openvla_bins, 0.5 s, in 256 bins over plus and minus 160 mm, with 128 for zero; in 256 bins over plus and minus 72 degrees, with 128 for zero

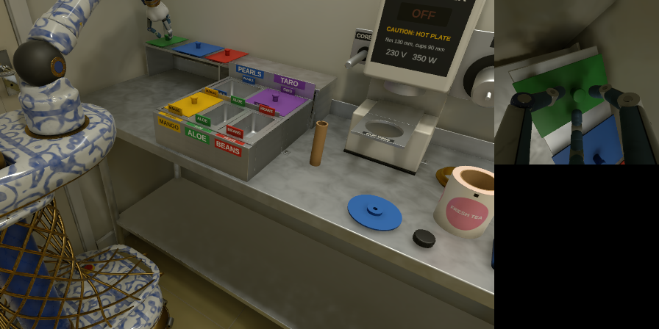R -357 -573 1495, 11 48 87, 97 -23 1, 41, tips 0 -28 146, 25 15 146, -25 14 146. Base. Camera 1425, 5 -83 -56

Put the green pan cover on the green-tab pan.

130 131 136 128 128 128 47 128 134 128 125 126 128 133 125 128 128 128 128
